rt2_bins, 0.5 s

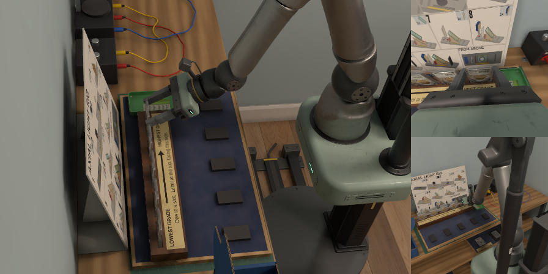R 555 -1 922, 87 0 -50, 0 -100 0, 62. Camera 642 1015 2043, -15 -63 -76, -99 14 7

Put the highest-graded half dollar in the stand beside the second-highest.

0 128 128 126 127 130 128 77
